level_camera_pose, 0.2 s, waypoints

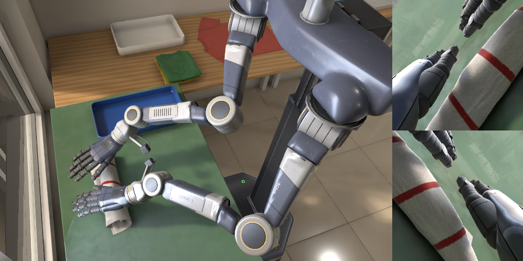R -284 943 578, -28 96 -7, -72 -26 -64, 29, tips 56 104 74, 27 143 97, 4 153 102, -17 145 98, -40 122 85. L -232 943 428, -27 95 -12, 96 27 -5, 29, tips 56 -104 74, 27 -143 97, 5 -153 102, -17 -145 97, -40 -123 85. Base. Camera 1791, 4 78 63, 100 -5 0
R429736395472596493428474436029t500500500i500500500m500500500r500500500l500500500 L442736357473595488596527495029t500500500i500500500m500500500r500500500l500500500 B500500500

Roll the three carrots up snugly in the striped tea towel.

R429736395472596494427475436030i500499501 L442736357474596488596526495030t501501501r500500501 B501500500
